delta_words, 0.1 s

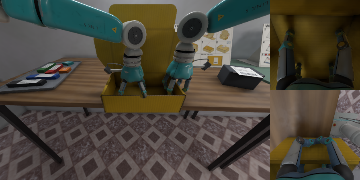R 155 216 304, 1 100 0, -69 1 -72, 12, tips 0 -5 117, 6 0 119, 0 20 119, -19 0 119. L -10 233 314, 0 100 0, -71 0 70, 126, tips 0 73 123, 73 0 124, 0 -73 124, -73 0 123. Base. Head 2 34. Camera 1025, 0 56 83, 100 0 0

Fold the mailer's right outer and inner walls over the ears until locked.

R left 5 down 1 away 2 tipaway 0 close 12t501509493i480500485m510499500r499491500 L left 1 down 10 near 1 tipaway 0 close 9t500497501i495500502m500505502r503500501 B500500500
